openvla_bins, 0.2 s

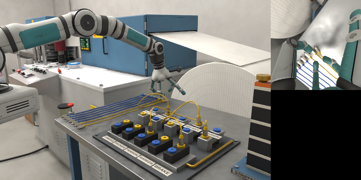R 161 19 1231, 26 90 36, -85 39 -36, 40, tips 0 -28 133, 113 -37 129, 16 23 133, -17 23 133, -113 -36 129. Base. Camera 1189, -3 -97 -26

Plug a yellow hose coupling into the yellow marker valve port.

130 129 128 130 130 129 65 128 128 128 128 128 128 128 128 128 128 128 128 128 128 128 128 128 128
